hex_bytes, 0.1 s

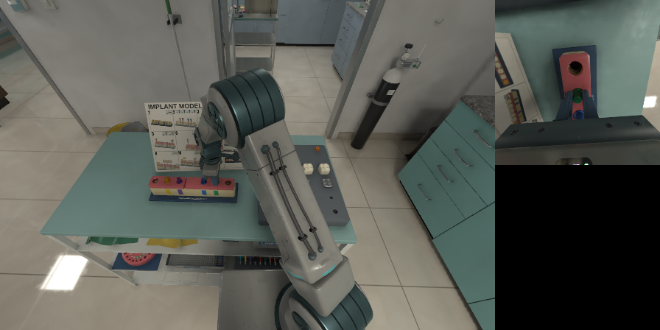R -124 647 495, -1 100 -1, -3 -1 -100, 16. Base. Camera 737, 0 75 66, 100 0 0

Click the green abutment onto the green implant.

800800800800800800FEE800800800
